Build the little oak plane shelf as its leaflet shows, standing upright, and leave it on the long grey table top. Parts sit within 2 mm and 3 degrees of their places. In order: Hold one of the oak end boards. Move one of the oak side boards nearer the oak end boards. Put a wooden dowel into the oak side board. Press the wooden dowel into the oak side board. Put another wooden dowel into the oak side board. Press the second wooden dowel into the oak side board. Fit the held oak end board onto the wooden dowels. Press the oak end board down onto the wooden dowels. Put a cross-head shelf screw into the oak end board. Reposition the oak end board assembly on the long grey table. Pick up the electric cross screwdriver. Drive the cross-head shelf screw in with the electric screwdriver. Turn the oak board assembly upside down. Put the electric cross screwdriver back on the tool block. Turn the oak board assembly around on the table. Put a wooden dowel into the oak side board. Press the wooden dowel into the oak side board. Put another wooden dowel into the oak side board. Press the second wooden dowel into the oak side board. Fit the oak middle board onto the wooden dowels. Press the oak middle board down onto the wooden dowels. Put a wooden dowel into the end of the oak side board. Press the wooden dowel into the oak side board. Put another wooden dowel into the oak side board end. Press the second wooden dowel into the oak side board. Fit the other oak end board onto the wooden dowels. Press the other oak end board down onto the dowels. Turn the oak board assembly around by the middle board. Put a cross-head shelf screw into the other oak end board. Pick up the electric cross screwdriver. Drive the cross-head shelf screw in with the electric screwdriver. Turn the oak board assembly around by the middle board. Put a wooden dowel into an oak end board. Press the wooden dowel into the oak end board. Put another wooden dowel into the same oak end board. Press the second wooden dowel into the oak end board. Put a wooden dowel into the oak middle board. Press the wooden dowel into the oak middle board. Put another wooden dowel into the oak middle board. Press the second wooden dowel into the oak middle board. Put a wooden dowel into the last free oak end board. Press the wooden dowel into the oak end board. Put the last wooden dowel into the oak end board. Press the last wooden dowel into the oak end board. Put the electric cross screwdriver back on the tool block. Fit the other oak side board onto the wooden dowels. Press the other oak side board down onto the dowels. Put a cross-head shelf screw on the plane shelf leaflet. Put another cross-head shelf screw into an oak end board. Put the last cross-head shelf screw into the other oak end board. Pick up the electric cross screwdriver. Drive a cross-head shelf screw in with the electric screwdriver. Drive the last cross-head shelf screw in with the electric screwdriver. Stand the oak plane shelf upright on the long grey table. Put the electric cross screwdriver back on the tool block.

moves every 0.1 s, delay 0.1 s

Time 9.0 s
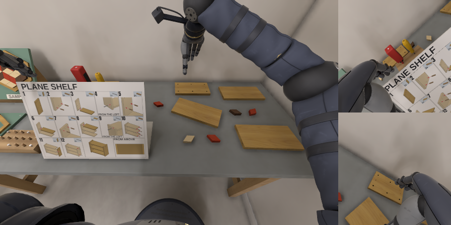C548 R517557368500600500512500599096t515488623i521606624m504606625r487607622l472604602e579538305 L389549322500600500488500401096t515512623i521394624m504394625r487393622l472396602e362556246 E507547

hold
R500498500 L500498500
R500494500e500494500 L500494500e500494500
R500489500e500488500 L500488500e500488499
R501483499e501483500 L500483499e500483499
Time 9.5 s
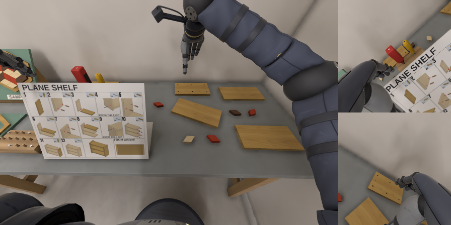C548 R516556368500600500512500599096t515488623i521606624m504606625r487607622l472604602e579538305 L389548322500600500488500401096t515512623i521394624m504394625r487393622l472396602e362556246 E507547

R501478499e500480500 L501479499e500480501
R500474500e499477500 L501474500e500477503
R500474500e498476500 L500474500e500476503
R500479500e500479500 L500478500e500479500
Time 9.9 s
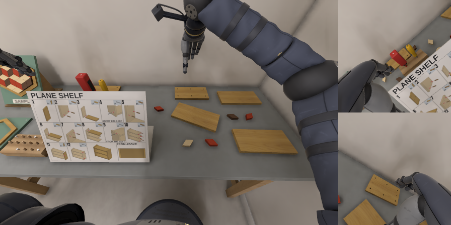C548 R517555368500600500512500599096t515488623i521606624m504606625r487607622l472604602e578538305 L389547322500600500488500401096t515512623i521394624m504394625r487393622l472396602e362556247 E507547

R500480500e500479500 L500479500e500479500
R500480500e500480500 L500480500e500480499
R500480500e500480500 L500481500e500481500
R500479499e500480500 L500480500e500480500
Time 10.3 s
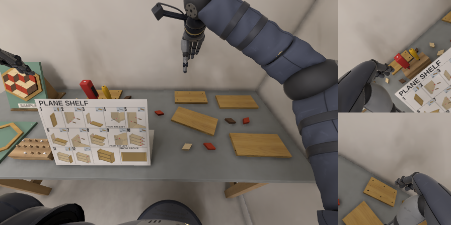C548 R517555368500600500512500599096t515488623i521606624m504606625r487607622l472604602e578538305 L389547322500600500488500401096t515512623i521394624m504394625r487393622l472396602e362556247 E507547

R500479500e500479500 L500479500e500479500
R500481500e501480500 L501480499e500480499
R500480500e500479500 L501479499e500479500
R501479500e500480500 L500480500e500480500
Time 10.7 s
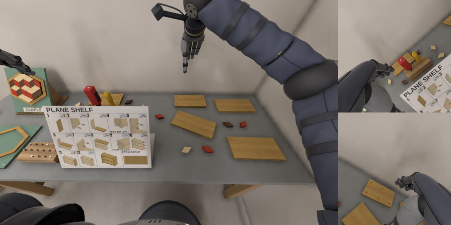C548 R516555368500600500512500599096t515488623i521606624m504606625r487607622l472604602e578538305 L389547322500600500488500401096t515512623i521394624m504394625r487393622l472396602e362556247 E507547

R501479500e500480500 L500480500e500480500
R500480500e500480500 L500480500e500480500
R500481499e500480500 L500480500e500480500
R500481499e500481500 L500481500e500481500
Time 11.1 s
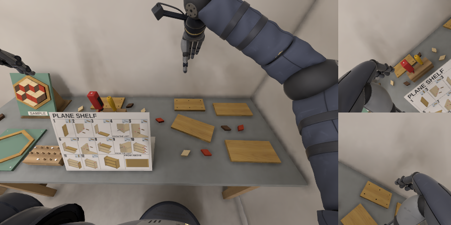C548 R517555368500600500512500599096t515488623i521606624m504606625r487607622l472604602e578538305 L389547322500600500488500401096t515512623i521394624m504394625r487393622l472396602e362556247 E507547

R500482500e500482500 L501482500e500482499
R500486500e501484500 L501486500e500484497
R500493500e502490500 L500492499e500489496
hold
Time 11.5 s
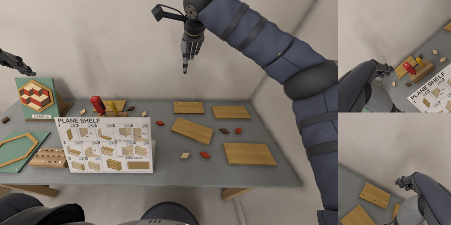C548 R516556368500600500512500599096t515488623i521606624m504606625r487607622l472604602e578538305 L389548322500600500488500401096t515512623i521394624m504394625r487393622l472396602e362556246 E507547

hold
hold
hold
hold
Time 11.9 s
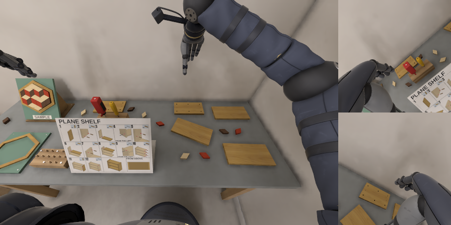C548 R517557368500600500512500599096t515488623i521606624m504606625r487607622l472604602e579538305 L389549322500600500488500401096t515512623i521394624m504394625r487393622l472396602e362556246 E507547

E496499
E481495
E455488
E425479
E396471
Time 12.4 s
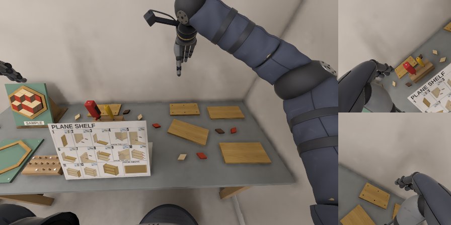C546 R506557369500600500505500600096t515488623i521606624m504606625r487607622l472604602e573538311 L382549313500600500495500400096t515512623i521394624m504394625r487393622l472396602e361556235 E503546

E371464
R501499500 E353459
E342457
E340456
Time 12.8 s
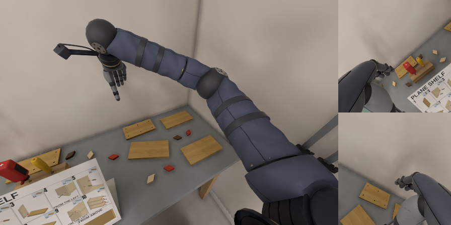C538 R436560352500600500455500589096t515488623i521606624m504606625r487607622l472604602e523541334 L356552242500600500545500411096t515512623i521394624m504394625r487393622l472396602e376559164 E473538

E346458
E361462
E382468
E410475
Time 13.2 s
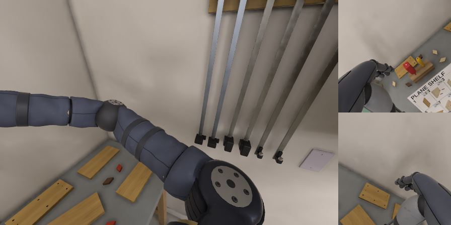C527 R372564283500600500409500541096t515488623i521606624m504606625r487607622l472604602e450546324 L378556147500600500591500459096t515512623i521394624m504394625r487393622l472396602e443564099 E434527

E442484
hold
hold
hold
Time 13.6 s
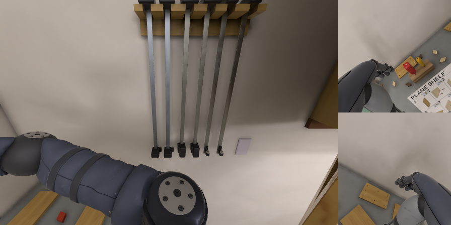C522 R360567240500600500401500510096t515488623i521606624m504606625r487607622l472604602e422548303 L409559113500600500599500490096t515512623i521394624m504394625r487393622l472396602e485566088 E416522

hold
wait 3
E500510
E500535
E500566
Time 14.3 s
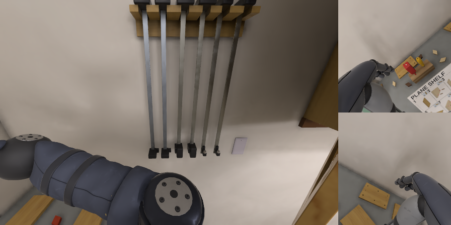C523 R360566238500600500400500509096t515488623i521606624m504606625r487607622l472604602e421548302 L411558112500600500600500491096t515512623i521394624m504394625r487393622l472396602e487566087 E415523

E500588
E500592
E500574
E500545
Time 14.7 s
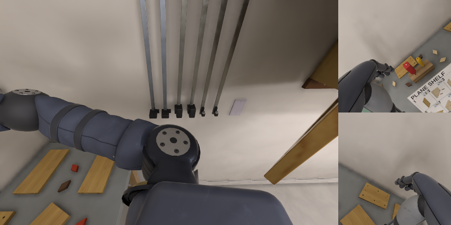C541 R360559240500600500400500509096t515488623i521606624m504606625r487607622l472604602e421540304 L411551114500600500600500491096t515512623i521394624m504394625r487393622l472396602e487558090 E415541

hold
hold
hold
hold
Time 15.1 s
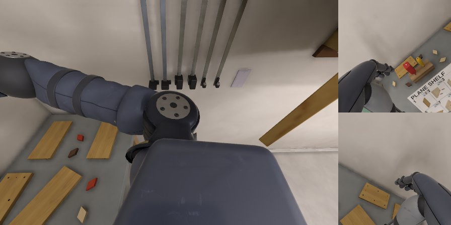C550 R360555242500600500400500509096t515488623i521606624m504606625r487607622l472604602e421537306 L411547116500600500600500491096t515512623i521394624m504394625r487393622l472396602e487555091 E415550

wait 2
E504499
E520499
E547498
E578497
E608496
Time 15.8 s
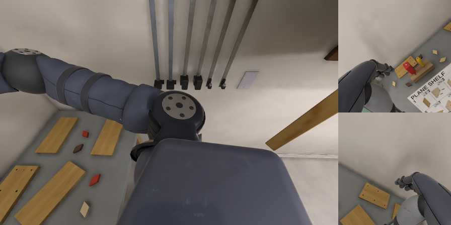C550 R361555253500600500401500517096t515488623i521606624m504606625r487607622l472604602e427537312 L402547123500600500599500483096t515512623i521394624m504394625r487393622l472396602e477555093 E419550

E632495
E648495
E656495
E654495
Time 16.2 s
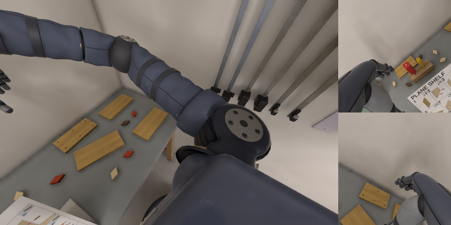C549 R392556319500600500423500564096t515488623i521606624m504606625r487607622l472604602e478537337 L362548186500600500577500436096t515512623i521394624m504394625r487393622l472396602e411555123 E450549

E644495
E625495
E599496
E567498
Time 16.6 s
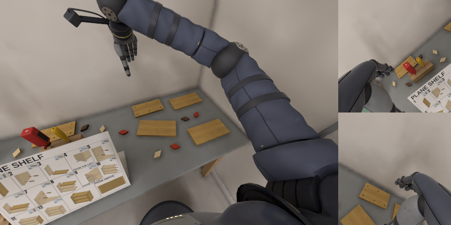C548 R468556365500600500477500597096t515488623i521606624m504606625r487607622l472604602e548537328 L364548278500600500523500403096t515512623i521394624m504394625r487393622l472396602e365555197 E487547

hold
hold
hold
hold
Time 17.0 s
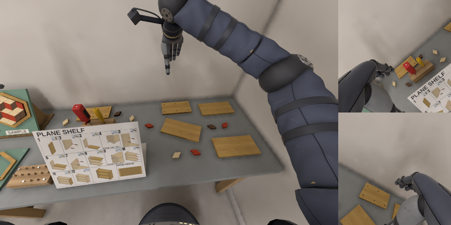C547 R499556369500600500500500600096t515488623i521606624m504606625r487607622l472604602e569538314 L378548307500600500500500400096t515512623i521394624m504394625r487393622l472396602e361556229 E500547

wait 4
L500501500
L499502501500499500500
L499503501500499499500
L498504501500498498500
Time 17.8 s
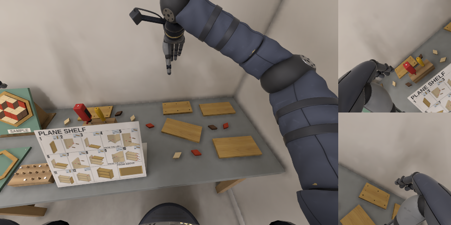C547 R500556369500600500500500600096t515488623i521606624m504606625r487607622l472604602e569538314 L378549308500600500500500400096t515512623i521394624m504394625r487393622l472396602e361556229 E500547

L497505501500498498500e501505500
L497507501500498498500e501508503
L497508502500497498500e501507502
L497510503499497497500e501508501
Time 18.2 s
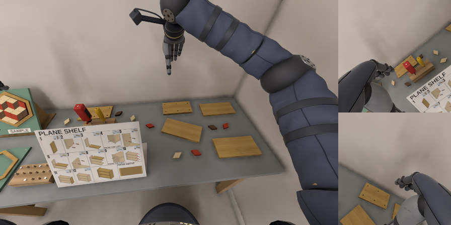C547 R500557369500600500500500600096t515488623i521606624m504606625r487607622l472604602e569538314 L377551309503600500503500400096t515512623i521394624m504394625r487393622l472396602e361558229 E500547

L498511503499497497500e501509502
L498512504500497496500e501510501
L499513506500497496500e501511502
L500514507499497496500e501512504
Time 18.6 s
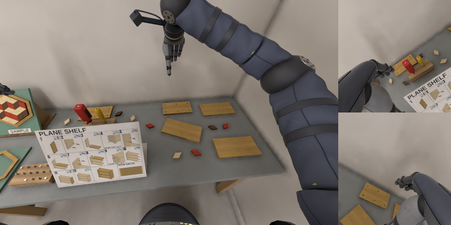C547 R500557369500600500500500600096t515488623i521606624m504606625r487607622l472604602e569538314 L376557310508600499508499400096t515512623i521394624m504394625r487393622l472396602e362563229 E500547

L502515508499497495500e502513506
L504517510499498495500e502514506
L506517512500498495500e503514509
L508516514500499495500e503515512
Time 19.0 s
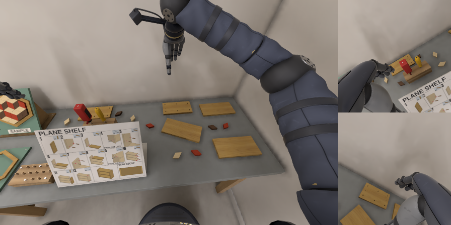C547 R500557369500600500500500600096t515488623i521606624m504606625r487607622l472604602e569538314 L377563314515599498512496401096t515512623i521394624m504394625r487393622l472396602e362568232 E500547

L512515516499500496500e503514515
L515515517499500496500e504513517
L518514519500501496500e505513518
L520513520500501497500e505512520
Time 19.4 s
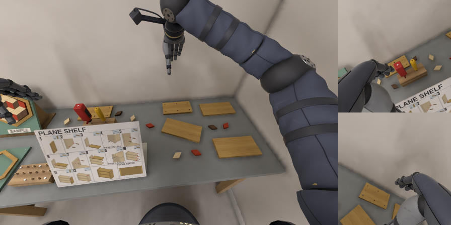C547 R500557369500600500500500600096t515488623i521606624m504606625r487607622l472604602e569538314 L382570321522597497512494401096t515512623i521394624m504394625r487393622l472396602e364573238 E500547

L522511520500502497500e505509522
L525509521500503498500e505506522
L527507522500503499500e506505525
L529504521500503500500e507504526
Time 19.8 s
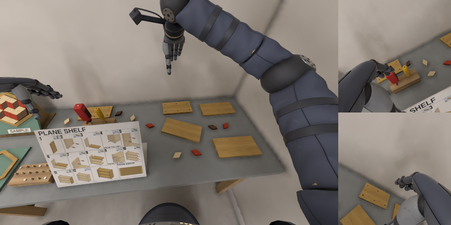C547 R500556369500600500500500600096t515488623i521606624m504606625r487607622l472604602e569538314 L392575330526596495509493401096t515512623i521394624m504394625r487393622l472396602e366577247 E500547

L530503521501504500500e507501525
L530501520501504501500e507498525
L530499518501504502500e507495525
L529497517501504503500e506492524
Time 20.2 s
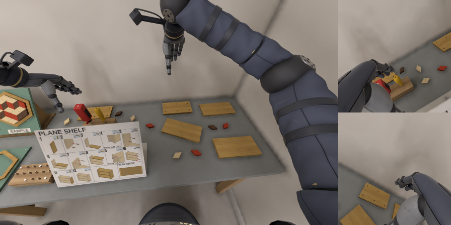C547 R500557369500600500500500600096t515488623i521606624m504606625r487607622l472604602e569538314 L405577339525597494503493400096t515512623i521394624m504394625r487393622l472396602e369577259 E500547

L528496515502504504500e506490522
L527495514502504504500e506489520
L525495513502504504500e506487519
L522495511502503505500e505487517
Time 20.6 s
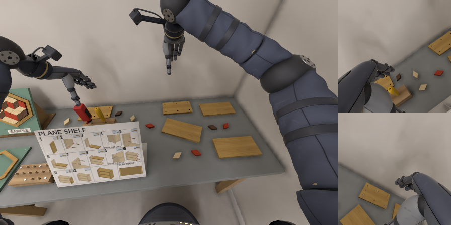C547 R500557369500600500500500600096t515488623i521606624m504606625r487607622l472604602e569538314 L417575346518598494497495400096t515512623i521394624m504394625r487393622l472396602e372573269 E500547

L520494509502502505500e505488515
L518494508502502505500e505486514
L516495507502502505500e504486512
L513495506502502505500e504488510
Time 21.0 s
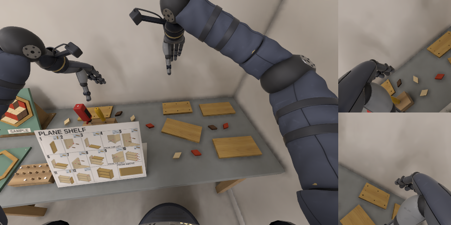C547 R500557369500600500500500600096t515488623i521606624m504606625r487607622l472604602e569538314 L426573351510599496494497400096t515512623i521394624m504394625r487393622l472396602e374567277 E500547

L511495505502502504500e505488510
L509496504502501504500e503488507
L507496503501500503500e503490506
L506496502501501502500e502492504
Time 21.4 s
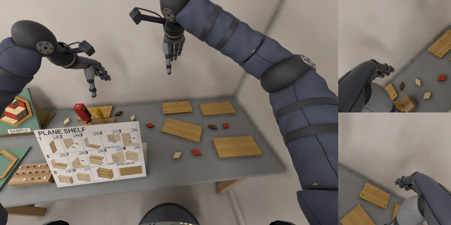C547 R500556369500600500500500600096t515488623i521606624m504606625r487607622l472604602e569537314 L431571353503600499491499400096t515512623i521394624m504394625r487393622l472396602e376561281 E500547

L504498502501501502500e502496503
L502499501e501498502
Le500499500
hold
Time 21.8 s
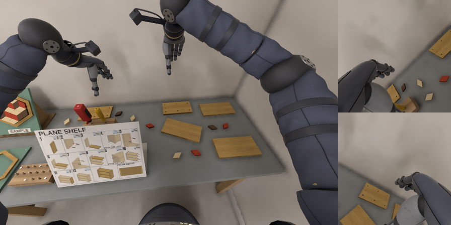C547 R500556369500600500500500600096t515488623i521606624m504606625r487607622l472604602e569538314 L433570354500600500490500400096t515512623i521394624m504394625r487393622l472396602e377559282 E500547

hold
hold
hold
Rt500499499i500502499
Rt500492497i500509496m500505498r500502499
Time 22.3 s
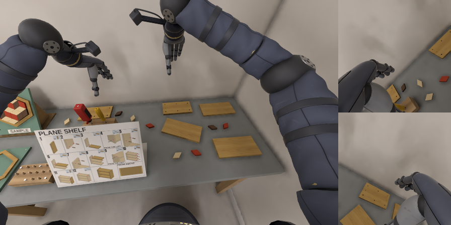C547 R500557369500600500500500600096t515488623i521606624m504606625r487607622l472604602e569538314 L433570354500600500490500400096t515512623i521394624m504394625r487393622l472396602e377560282 E500547

Rt500484491i500518489m500514492r500510495l499505497
Rt500480487i500521486m500518488r500518489l499510493
Rt498484487i500516486m500517486r500518487l498516486
Rt500491491m500511490r500510491l499513488
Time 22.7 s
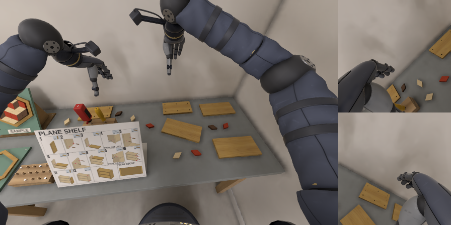C547 R500557369500600500500500600096t515473615i521621616m504619618r487617616l471609599e569538314 L433570354500600500491500400096t515512623i521394624m504394625r487393622l472396602e377560282 E500547

Rr500508493
Rl499505495
Rr500503497l499504495
R498511499500501499500
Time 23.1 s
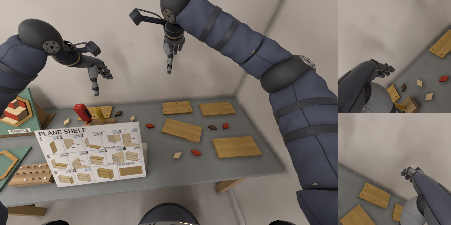C547 R500557369500600500500500600096t515464607i521630607m504630608r487630605l470622587e569538314 L433570354500600500491500400096t515512623i521394624m504394625r487393622l472396602e377560282 E500547

R496527500499503498500
R494541501499504496500
R493549501499505495500
R492552500499506496500
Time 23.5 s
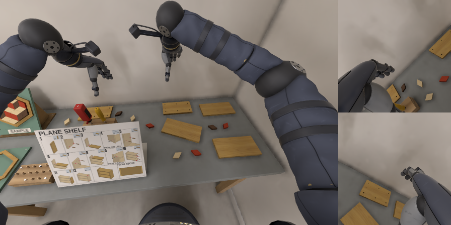C547 R499567369504600499504501600096t515464606i521630607m504630608r487631604l470624585e567543315 L432570354500600500491500400096t515512623i521394624m504394625r487393622l472396602e377560282 E500547

R492553499499506496500e487522503
R492553500499506495500e487520501
R492552500499505495500
R492552500499505495500
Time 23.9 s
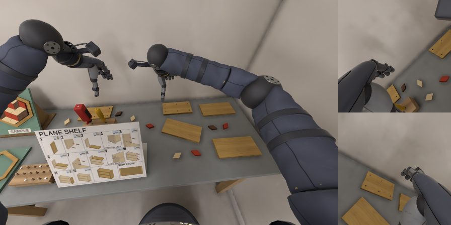C547 R495591369510599496513502599096t515464606i521630607m504630608r487631604l470624585e562553316 L433570354500600500491500400096t515512623i521394624m504394625r487393622l472396602e377560282 E500547

R492553500499506496500
R492553500499506496500
R493552500499505495500e476522496
R493552500499505495500e473520495
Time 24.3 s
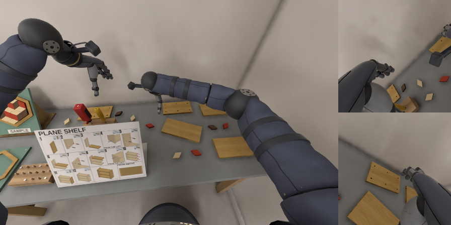C547 R492614369517598493522503597096t515464606i521630607m504630608r487631604l470624585e553564315 L433570354500600500491500400096t515512623i521394624m504394625r487393622l472396602e377559282 E500547

R492552500499506495500
R492548500499505496500
R494541500499504497500
R497527500500503498500
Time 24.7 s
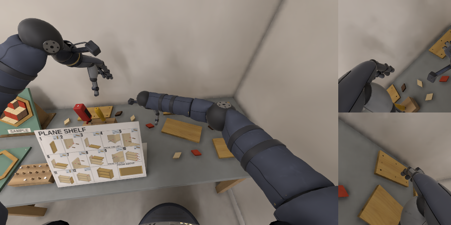C547 R489637369524597489530503595096t515464606i521630607m504630608r487631604l470624585e540574312 L433570354500600500491500400096t515512623i521394624m504394625r487393622l472396602e377559282 E500547

R499511500
hold
hold
R502500499
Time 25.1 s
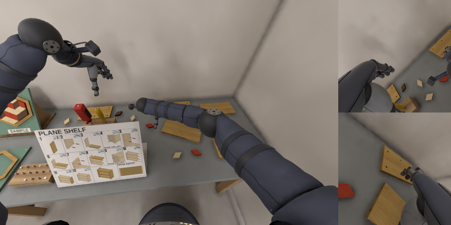C547 R488644369525596488533503594096t515464606i521630607m504630608r487631604l470624585e535578309 L433570354500600500491500400096t515512623i521394624m504394625r487393622l472396602e377559282 E500547

R513503497501500503500
R526507494502500506500e545513504
R537510493503500509500
R542512492503500511500
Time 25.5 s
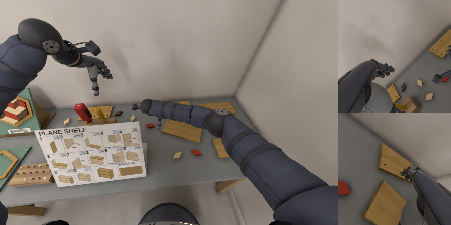C547 R494645368521597490533503595096t515464606i521630607m504630608r487631604l470624585e546580311 L433570354501600500491500400096t515512623i521394624m504394625r487393622l472396602e378559282 E500547

R544512491503500511500
R541512490503500510500
R535511492502500508500
R527509494502500507500e535502489
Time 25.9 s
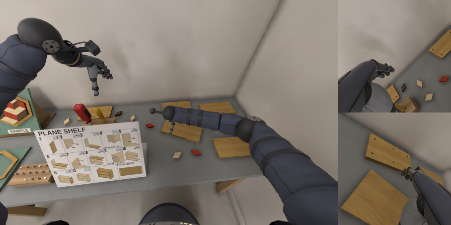C547 R511651364505600495532503595096t515464606i521630607m504630608r487631604l470624585e572586307 L432570354501600500490500400096t515512623i521394624m504394625r487393622l472396602e377559282 E500547

R515505497e519499494
R505501499
hold
hold
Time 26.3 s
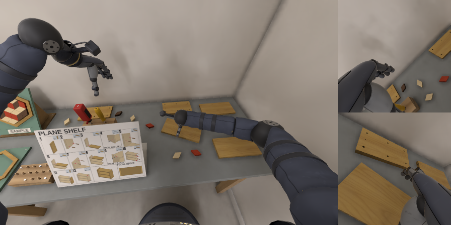C547 R519653363499600497532503595096t515464606i521630607m504630608r487631604l470624585e582586304 L432570354500600500490500400096t515512623i521394624m504394625r487393622l472396602e377559282 E500547

R500513500
R501526500
R501529500
R500524500
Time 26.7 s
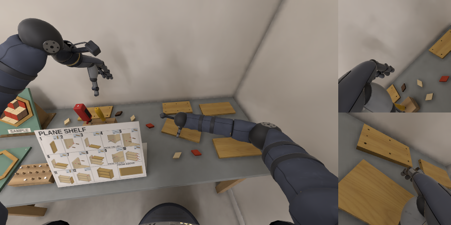C547 R519659363499600497532503595096t515464606i521630607m504630608r487631604l470624585e581589303 L433570354500600500491500400096t515512623i521394624m504394625r487393622l472396602e377559283 E500547

R500515499
hold
hold
hold
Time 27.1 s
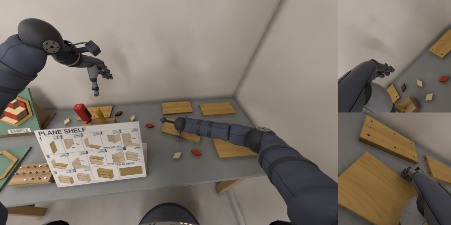C547 R519666363499600497532503595096t515464606i521630607m504630608r487631604l470624585e579592302 L433570354500600500491500400096t515512623i521394624m504394625r487393622l472396602e377559282 E500547

Rt500505505i500495505m500495505r500495505l502495506
hold
Ri500495504m500495504l502495505
Rt500503502i500494504m500495504r500495504l501495505
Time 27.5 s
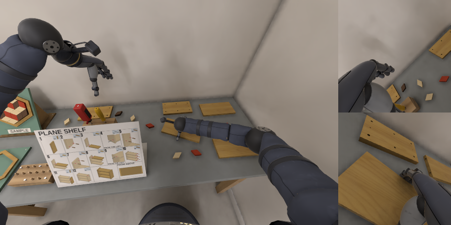C547 R519666362499600497532503595096t515468611i521625611m504626612r487626608l471620590e579592302 L433570354500600500491500400096t515512623i521394624m504394625r487393622l472396602e377559282 E500547

Rt500502502i500494504m500495504r500495504l500496504
Rt500503502i500499500m500500499r500495504l500496504
Rt500503502i500502499m500502498r500495504l500495504
Rt500503502r500494504l500495504
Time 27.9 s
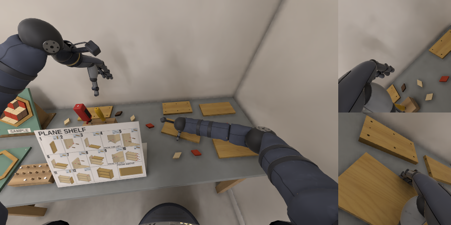C547 R519666363499600497532503595096t515471613i521622613m504623614r487621613l472614595e579592302 L433570354500600500491500400096t515512623i521394624m504394625r487393622l472396602e377559282 E500547

Rt500503502r500499500l500495504
Rt500503502r500500499l500495503
Rt500503502l500496503
Rt500503502l500494504
